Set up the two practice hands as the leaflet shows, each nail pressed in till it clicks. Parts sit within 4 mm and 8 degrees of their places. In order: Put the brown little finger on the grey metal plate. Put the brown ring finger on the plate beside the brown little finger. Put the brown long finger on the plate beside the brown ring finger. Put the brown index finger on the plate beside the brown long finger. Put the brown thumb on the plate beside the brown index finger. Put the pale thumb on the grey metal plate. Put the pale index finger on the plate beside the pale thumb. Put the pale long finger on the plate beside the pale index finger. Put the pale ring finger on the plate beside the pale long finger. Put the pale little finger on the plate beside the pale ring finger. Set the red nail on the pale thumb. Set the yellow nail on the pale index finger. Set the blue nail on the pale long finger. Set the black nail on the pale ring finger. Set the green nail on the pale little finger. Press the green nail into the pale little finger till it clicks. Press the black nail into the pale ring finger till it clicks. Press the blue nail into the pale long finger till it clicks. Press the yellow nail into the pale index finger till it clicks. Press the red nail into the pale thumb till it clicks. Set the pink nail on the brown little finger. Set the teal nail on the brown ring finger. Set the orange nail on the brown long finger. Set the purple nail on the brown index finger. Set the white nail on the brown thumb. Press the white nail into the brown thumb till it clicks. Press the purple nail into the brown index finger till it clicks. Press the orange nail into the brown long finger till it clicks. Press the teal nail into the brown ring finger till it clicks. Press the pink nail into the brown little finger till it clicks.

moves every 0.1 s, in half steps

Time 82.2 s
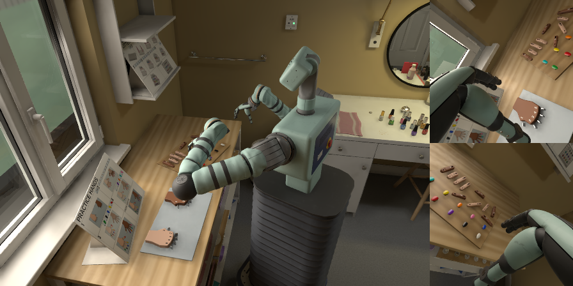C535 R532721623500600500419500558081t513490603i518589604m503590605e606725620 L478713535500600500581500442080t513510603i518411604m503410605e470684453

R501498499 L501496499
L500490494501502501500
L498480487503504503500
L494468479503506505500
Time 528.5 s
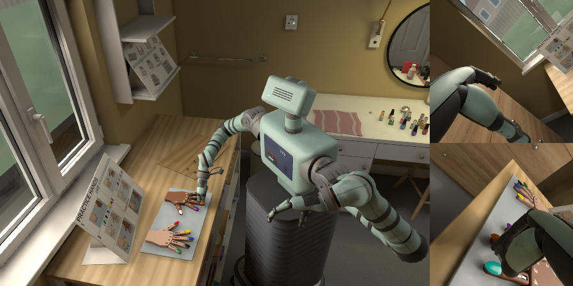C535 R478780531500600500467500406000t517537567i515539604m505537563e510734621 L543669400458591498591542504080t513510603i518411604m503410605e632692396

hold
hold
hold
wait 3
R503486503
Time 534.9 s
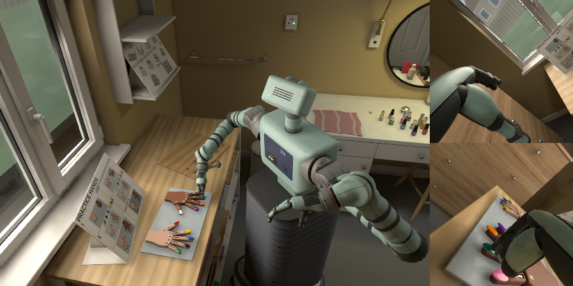C535 R477777538501595469474471408000t517537567i515539604m505537563e520726632 L543669400458591498591542504080t513510603i518411604m503410605e632692396

R501506501
R501508501i500502501
R501512501
R501514501
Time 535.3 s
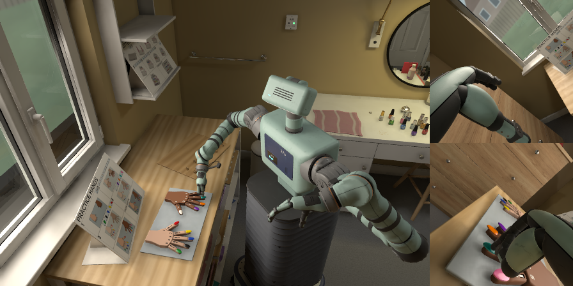C535 R477778538501595469474470408000t517537567i515540604m505537563e521727632 L543668400458591498591542504080t513510603i518411604m503410605e632692396

R501516501
Ri499502500
hold
Ri499501500
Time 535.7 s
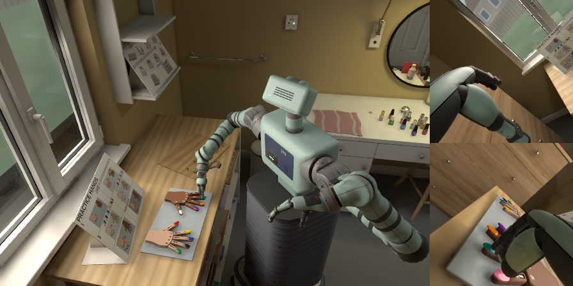C535 R477778538501595469474470408000t517537567i514540604m505537563e521727632 L544669400458591498591542504080t513510603i518411604m503410605e632692396

Ri499505502
R500514503
R500494503i499503501
R500472500i500499500
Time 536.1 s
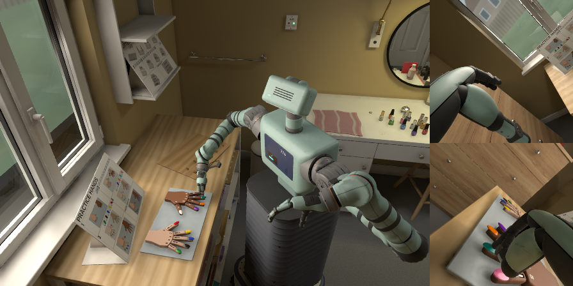C535 R477776539501595469474471408000t517537567i514543605m505537563e521726632 L543669400458591498591542504080t513510603i518411604m503410605e632692396

R499466499
R500474500
R503484500
Ri500499500
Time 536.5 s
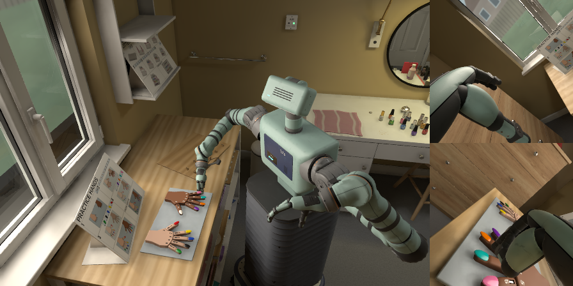C535 R477772538501595470474471408000t517537567i514541605m505537563e519723633 L543668400458591498591542504080t513510603i518411604m503410605e632692396

hold
hold
R500500503503498500500
R502500504507496501500
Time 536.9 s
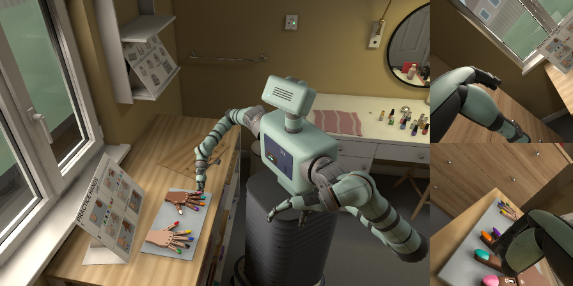C535 R477772539502596471475472407000t517537567i515540604m505537563e518723633 L543668400458591498591542504080t513510603i518411604m503410605e632692396

R502500504513494501500
R502502504517492502500
R503504505521488503500
R503506505524486503500
